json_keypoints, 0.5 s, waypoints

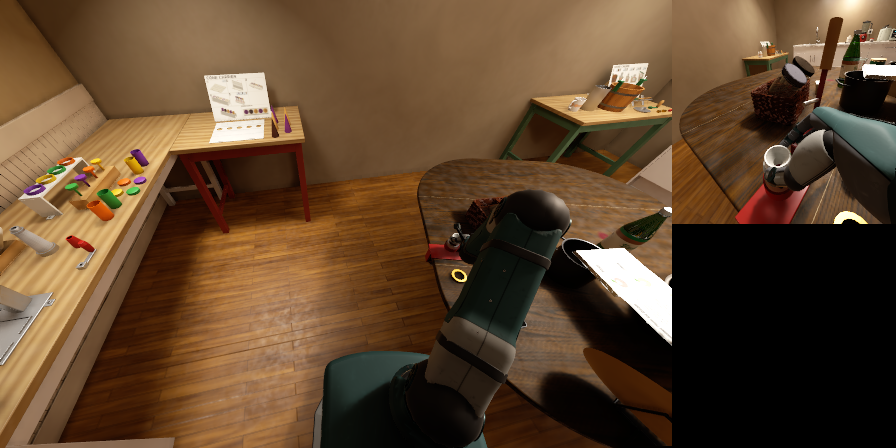R 621 -324 115, 67 17 -73, 25 -97 0, 21, tips 16 22 124, 15 71 125, 7 45 63. Base. Camera 19 175 846, 68 1 -74, 2 -100 0
{"arm": {"points": [541.4, -344.7, 201.9, 616.1, -304.5, 114.7, 626.3, -344.0, 114.7], "thumb": [15.6, 21.9, 124.1], "index": [15.2, 70.7, 125.4], "middle": [6.6, 44.6, 62.9]}, "base": [0.0, 0.0, 0.000]}

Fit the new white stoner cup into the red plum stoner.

{"arm": {"points": [543.2, -344.6, 188.2, 619.8, -311.6, 101.0, 626.3, -336.8, 101.0], "thumb": [16.4, 37.1, 120.8], "index": [16.4, 55.8, 122.0], "middle": [6.6, 44.7, 62.9]}}
